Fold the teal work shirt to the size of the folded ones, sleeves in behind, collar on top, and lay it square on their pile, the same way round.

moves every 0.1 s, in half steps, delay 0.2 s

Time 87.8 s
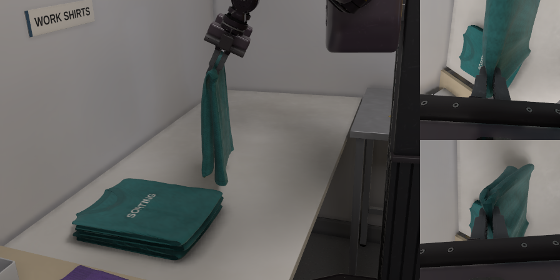C522 R502579608455589506588545487008e552490669 L496579563455589506588546487008e528490490

R509488502502518510500e502476461 L479490508502520512500e509530472
R508490500502518510500e505472456 L482490510502518510500e504540471
R508492498504516509500e505474454 L484490509504516507500e507538472
R506492501504514507500e502482461 L487492507504514507500e507532476
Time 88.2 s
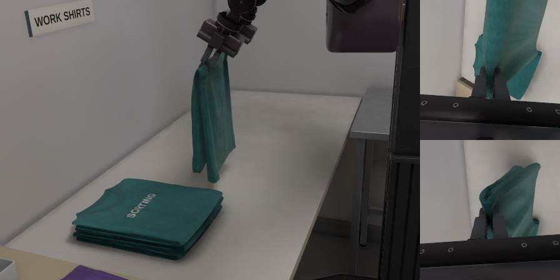C522 R504577608450586514582552476008e553483661 L491577564450586514582552476008e531495484

R504494501501510504500e502490479 L493494505501510506500
hold
hold
hold
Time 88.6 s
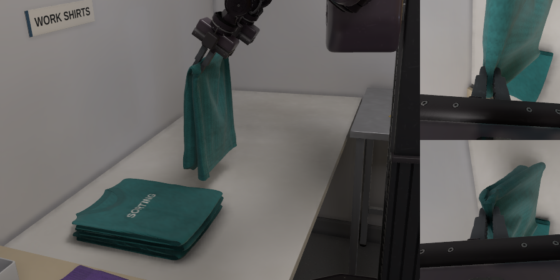C522 R504576608447582522576557468008e554478652 L487576565447582522576557468008e532501479

hold
R504498499500500502500
L506498501
hold
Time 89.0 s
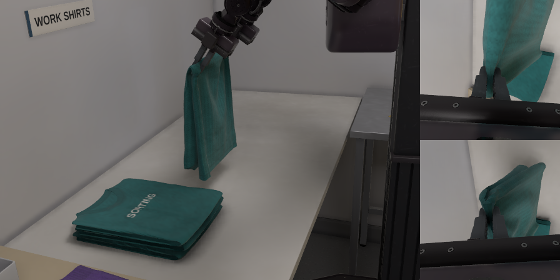C522 R504576608448582522576557468008e554478653 L487576566447582522576557468008e532501479

hold
hold
hold
hold
